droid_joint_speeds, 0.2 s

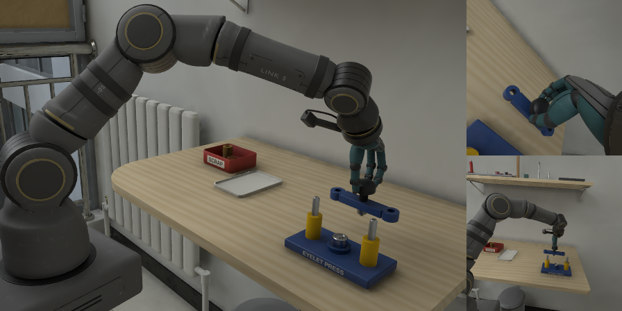R joints 22 37 -36 77 58 54 -69, 494 -343 958, 1 0 -100, 99 -13 0, 32, tips 13 14 105, 18 57 105, 3 59 106. Torso joints 494. Base. Camera -236 -632 1255, 73 60 -32, 64 -77 2

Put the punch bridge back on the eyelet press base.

[0.02, -0.53, -0.17, 0.31, -0.29, 0.25, -0.04, 0.79, 0.000, 0.000, 0.000, 0.000, 0.000, 0.000, 0.000, 0.000, 0.000, 0.000, 0.000, 0.000, 0.00]
